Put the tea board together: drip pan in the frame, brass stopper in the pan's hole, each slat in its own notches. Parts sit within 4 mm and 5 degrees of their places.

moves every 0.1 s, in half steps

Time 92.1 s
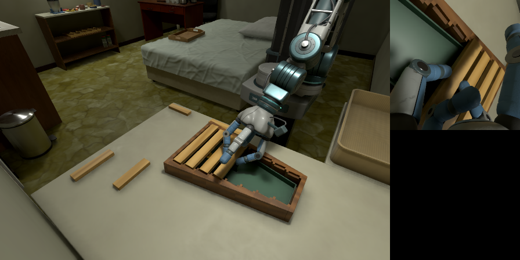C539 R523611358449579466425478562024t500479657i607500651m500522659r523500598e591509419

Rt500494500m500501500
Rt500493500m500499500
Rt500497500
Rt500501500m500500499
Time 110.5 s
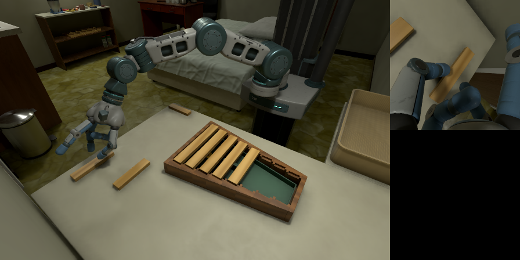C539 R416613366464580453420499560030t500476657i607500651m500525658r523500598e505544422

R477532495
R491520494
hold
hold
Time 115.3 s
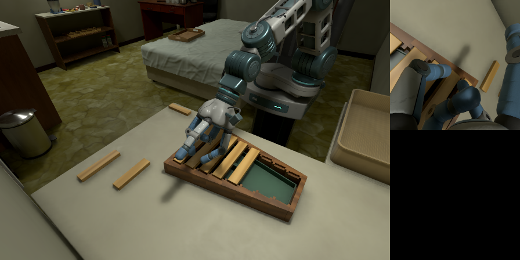C539 R500603352456579458421488560021t500478657i607500651m500518658r523500598e575513418

R597492487503500503500
R595492487503500503500
R595492487503500503500
R595492487503500503500e566498515
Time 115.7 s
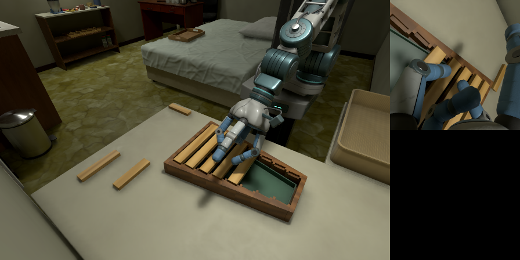C539 R520601349454579459421485560021t500478657i607500651m500518658r523500598e589510420

R593498486503500503500
R589504489503502503500
R570518491
R551528493502500502500
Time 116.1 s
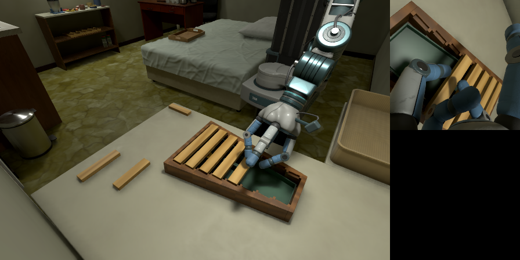C539 R537603347452578461422482560021t500478657i607500651m500518658r523500598e600510422

R528532496
R513528497502500500500
R502516498
hold
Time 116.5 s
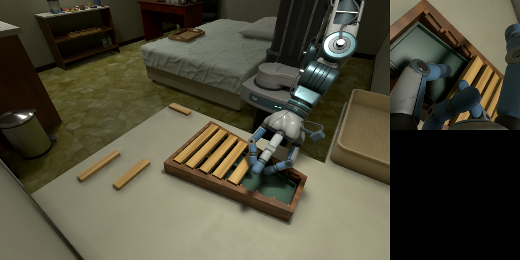C539 R540608347451578462422481560021t500478657i607500651m500518658r523500598e601512419

hold
hold
R494480501
R483462502500500498500
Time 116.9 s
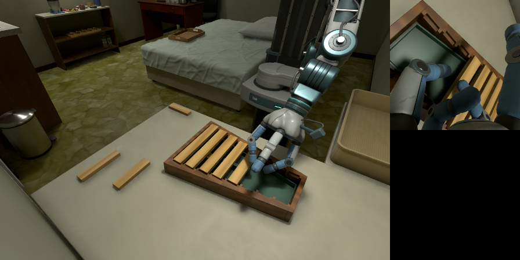C539 R539605347451578461422481560021t500478657i607500651m500518658r523500598e601511420

R453458508499500496500
R422468511499500496500
R402484515499500496500
R396498516499500496500
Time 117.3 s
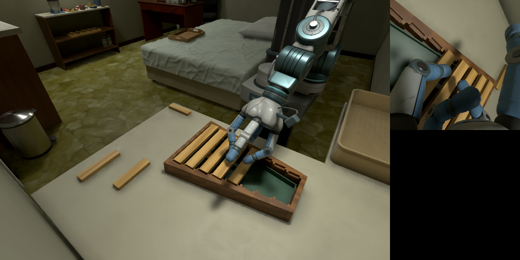C539 R523600349454580461422484560021t500478657i607500651m500518658r523500598e595510421

R396508517499498496500
R394508517499498496500
R394508517497500493500
R396510516
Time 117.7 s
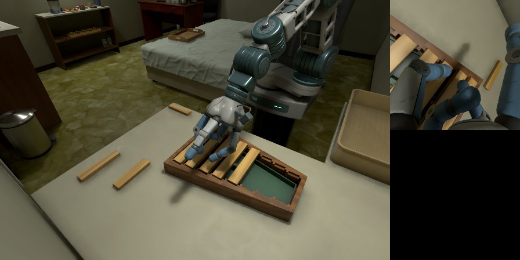C539 R500601353457581460421488560021t500478657i607500651m500518658r523500598e579512418

R396510516499500496500e425526489
R398508516499500496500
R396508517497500495500
R396510517497500495500
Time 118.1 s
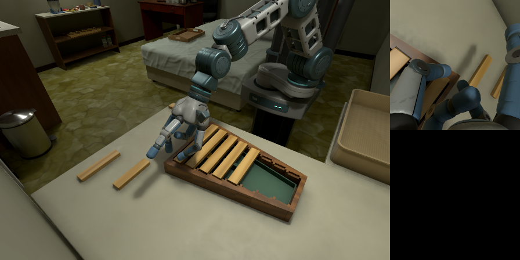C539 R477604356460582460420491560021t500478657i607500651m500518658r523500598e561518416

R396510516499500496500
R396508516499500496500
R396508516497500495500
R396508517497500495500
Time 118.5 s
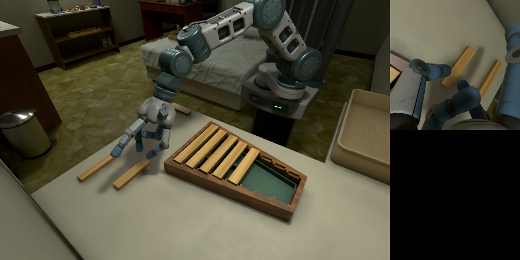C539 R455605360464584459420494560021t500478657i607500651m500518658r523500598e542524415

R396508516
R396510516498498498500
R396512516497498495500e402556515
R398514516497500495500
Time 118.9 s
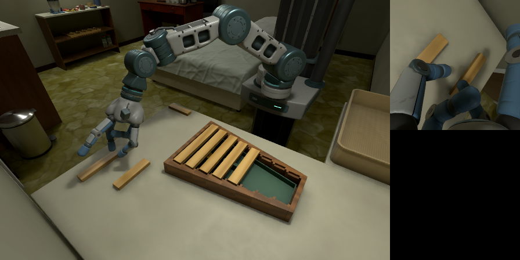C539 R433608363467585458420498559021t500478657i607500651m500518658r523500598e521534417

R413524511
R431534505498500498500
R455536498
R478532497498500500500
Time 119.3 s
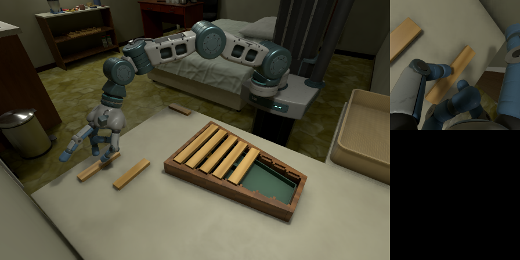C539 R420615364469585458420500559021t500478657i607500651m500518658r523500598e504546420

R495518497
hold
hold
hold
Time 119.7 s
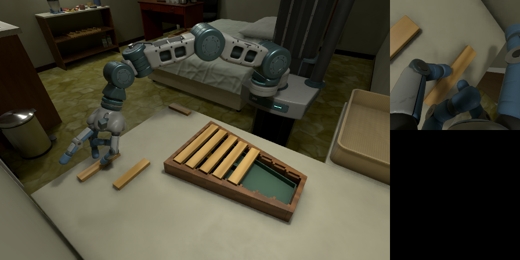C539 R419616364468585458420500559021t500478657i607500651m500518658r523500598e503547420

Rt500498500m500506500
hold
Rt500498500
hold
